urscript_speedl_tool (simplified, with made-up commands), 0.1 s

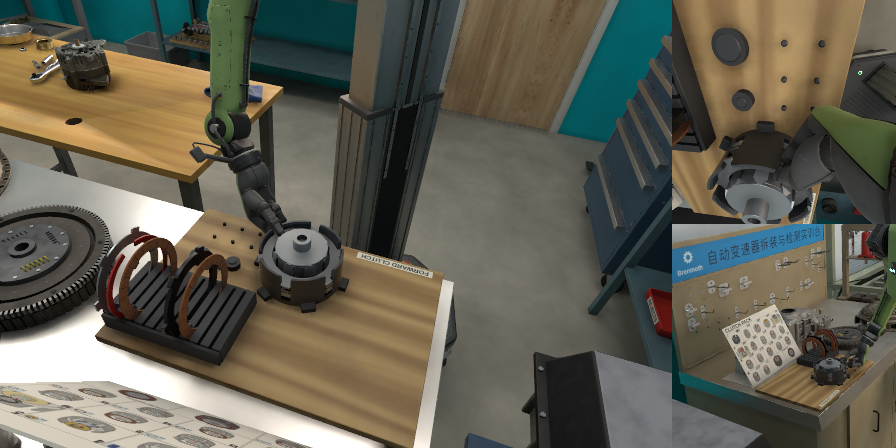R -69 542 579, 62 17 -76, -4 98 19, 0, tips 15 41 124, 17 52 126, 6 45 63, -10 43 56. Base. Camera 617, 5 66 75, 100 -7 0

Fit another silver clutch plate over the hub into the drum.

speedl(in_tool([0.000, 0.000, 0.000, -0.03, 0.02, -0.01]), a=5)
rq_move(255)
set_thumb([0.000, 0.000, 0.000])
set_index([0.000, 0.000, 0.000])
set_middle([0.000, 0.000, 0.000])
set_ring([0.000, 0.000, 0.000])
set_base([0.000, 0.000, 0.00])
